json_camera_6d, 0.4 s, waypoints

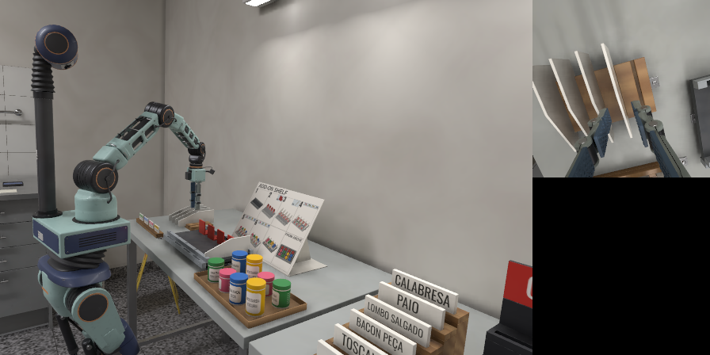R -355 135 1795, -5 99 14, 58 14 -80, 36. Base. Camera 1382, 5 -99 -14
{"arm": {"position": [-0.355, 0.135, 1.795], "rotation": [0.811, -0.038, 0.584, 0.583, 0.142, -0.800], "gripper": 0.036}, "base": [0.000, 0.000, 0.000]}

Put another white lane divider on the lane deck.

{"arm": {"position": [-0.358, 0.188, 1.803], "rotation": [0.816, -0.037, 0.577, 0.575, 0.151, -0.804], "gripper": 0.018}, "base": [0.000, 0.000, 0.000]}
